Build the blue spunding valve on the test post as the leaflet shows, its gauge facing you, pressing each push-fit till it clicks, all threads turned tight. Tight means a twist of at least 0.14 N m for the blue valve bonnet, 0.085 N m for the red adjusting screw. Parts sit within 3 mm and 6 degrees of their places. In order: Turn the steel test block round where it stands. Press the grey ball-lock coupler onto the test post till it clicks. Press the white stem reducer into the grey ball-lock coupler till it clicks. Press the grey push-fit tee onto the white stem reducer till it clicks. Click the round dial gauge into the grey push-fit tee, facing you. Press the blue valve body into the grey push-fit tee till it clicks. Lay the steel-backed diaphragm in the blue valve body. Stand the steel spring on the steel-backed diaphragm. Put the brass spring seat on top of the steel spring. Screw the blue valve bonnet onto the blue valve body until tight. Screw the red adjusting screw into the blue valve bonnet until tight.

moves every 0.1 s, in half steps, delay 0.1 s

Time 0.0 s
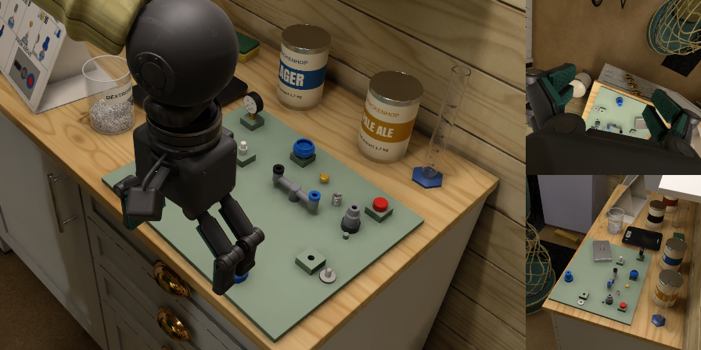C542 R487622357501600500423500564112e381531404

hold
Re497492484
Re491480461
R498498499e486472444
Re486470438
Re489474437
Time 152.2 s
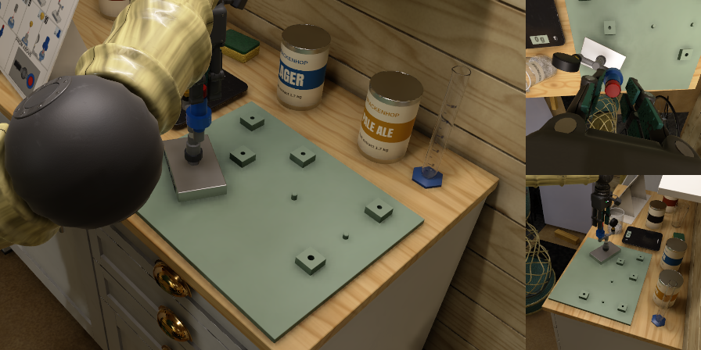C542 R483645461499600500559500419037e470581342

R497498501500394500500e516528497
R498498499500402500500
R500500500500422500500
R500500500500450500500
R497500501500478500500
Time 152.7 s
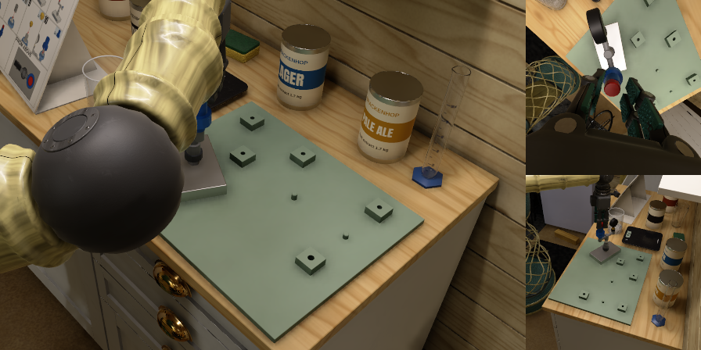C542 R483645461500600500599500483037e473586342

R497498501500496500482
hold
hold
hold
R498500499500524500500e501500498
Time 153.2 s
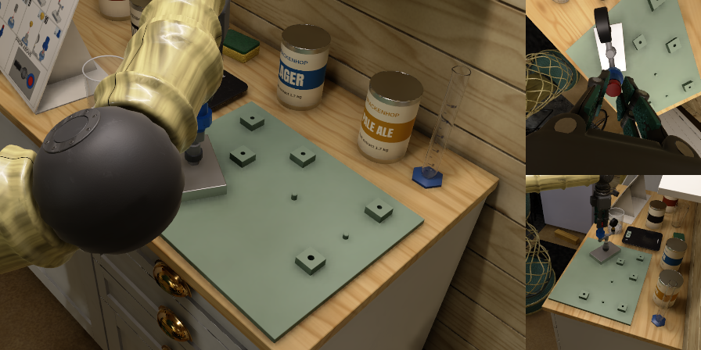C542 R483645461500600500599500485023e473586342

R498500499500566500500
R499500502500596500500
R499500502500606500500e487476502
R497500501500606500500
R500500500500606500500
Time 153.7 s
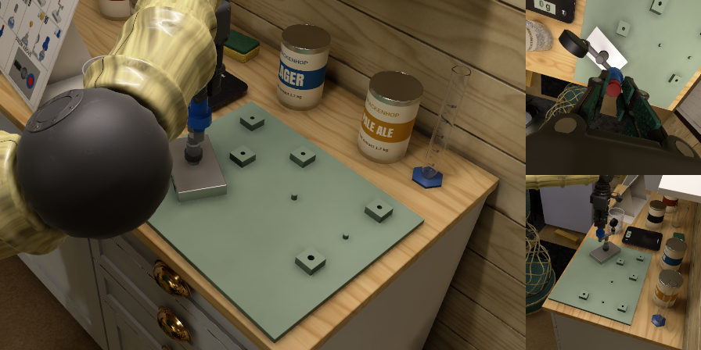C542 R483645461500600500557500418023e470581342

R499500502500608500500e482470502
R497500501500606500500
R499500502500606500500
R499500502500608500500e476464506
R499500502498612499500
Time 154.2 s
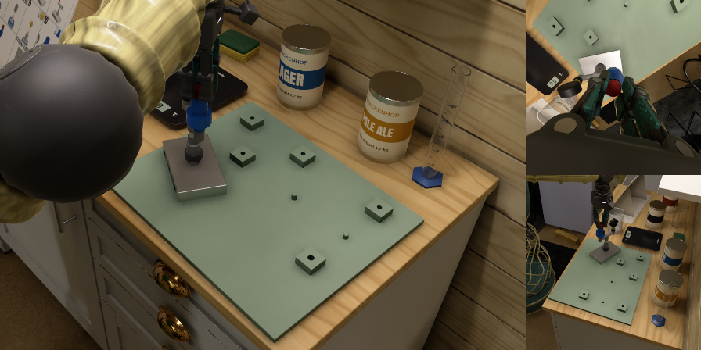C542 R483645461499600500462500408023e464571344

R499500502499612497500e471462509
R497500501501612498500
R499502502500612500500
R499502502500612500500e461452520
R499502502498612499500
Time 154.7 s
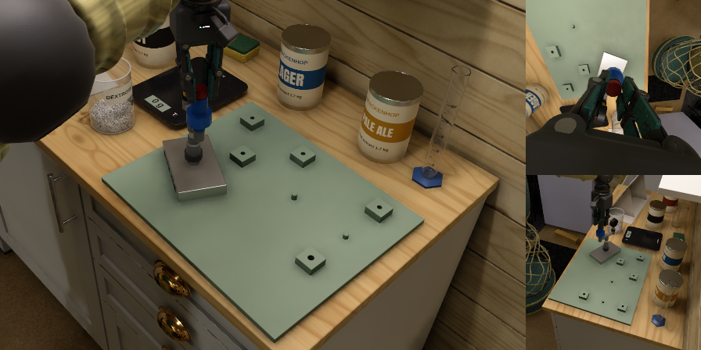C542 R483645461500600501401500487023e455560347

R499502502498614499500e455452526
R499502502498616499500
R499502502498616499500e447450534
R497502501498618499500
R499504502498618499500e437452546
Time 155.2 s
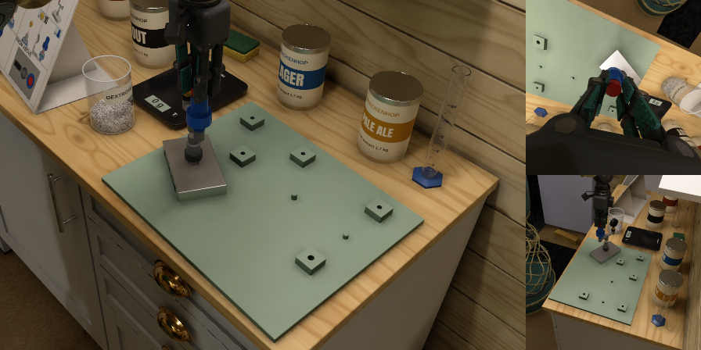C542 R483645461500600500442500582023e441546356

R499504502498616499500
R499504502498618499500e432460554
R499504502498618499500
R499504502498616499500
R499504502498616499500e430472566
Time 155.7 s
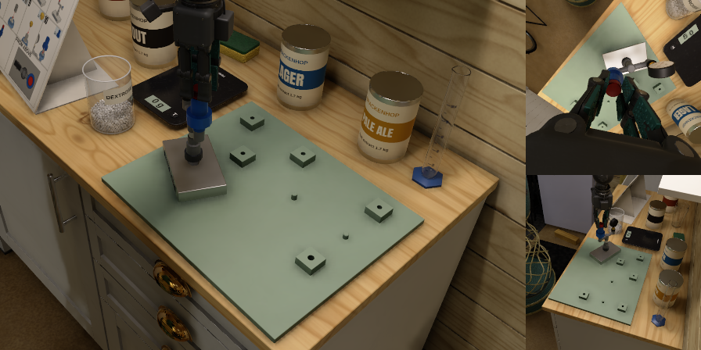C542 R483645461500600500546500589023e422535371

R497504501498616499500
R499506502500618500500
R497506501500618500500e428490576
R497506503498606499500
R499506504498584499500
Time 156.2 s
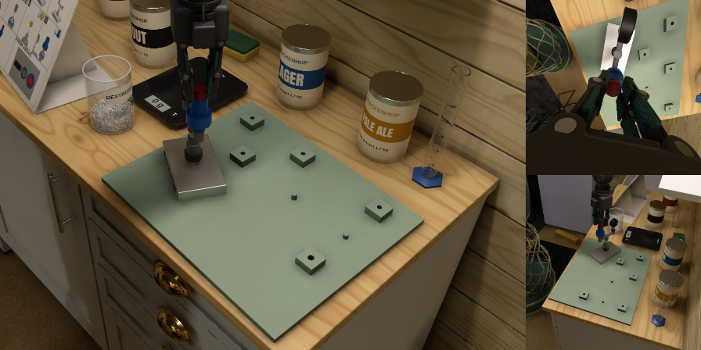C542 R483644461500600500600500503023e403531390

R499506502500554500500
R499506502500526500500
Re504502501
hold
hold
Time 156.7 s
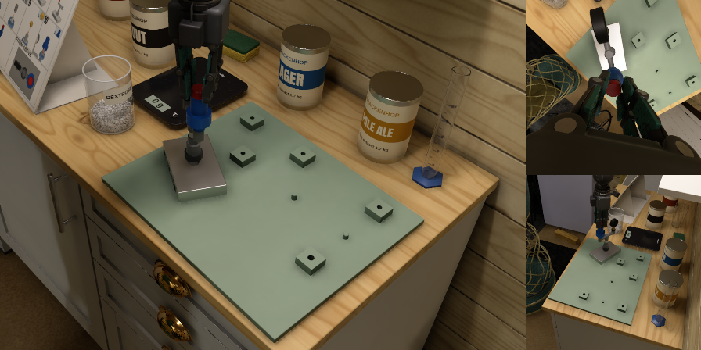C542 R483644461500600500598500478023e399532395

hold
R499506502499500502540
R499506502499500502540
R499504502500498500540
R497500501500498500540
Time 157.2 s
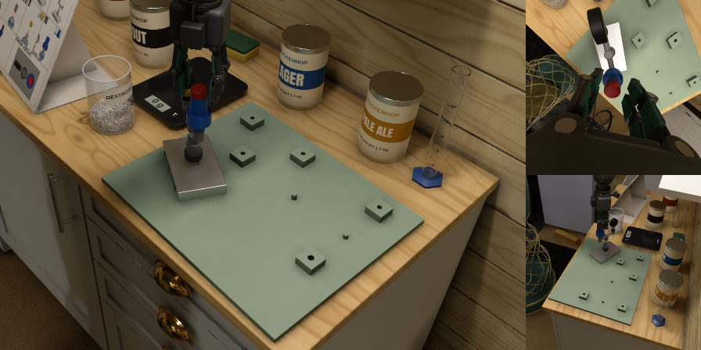C542 R483645461500600500598500478065e400532395

R496498501500500500540
R498500499500500500534
hold
hold
R499492497
